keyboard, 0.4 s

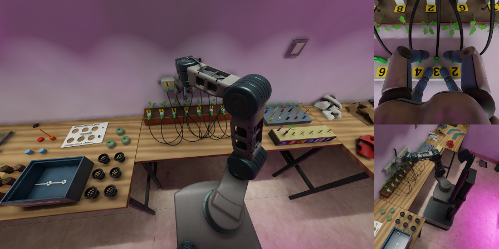R -22 433 665, -5 77 64, -75 -46 49, 41, tips 0 -36 157, 34 0 157, 0 24 155, -25 0 155. Base. Head -8 50. Camera 724, 0 76 64, 100 0 0

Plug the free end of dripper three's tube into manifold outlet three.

> d5 r18 s50 z14 thumb 0 3 1 index -2 0 1 middle 0 3 1 ring -4 0 1
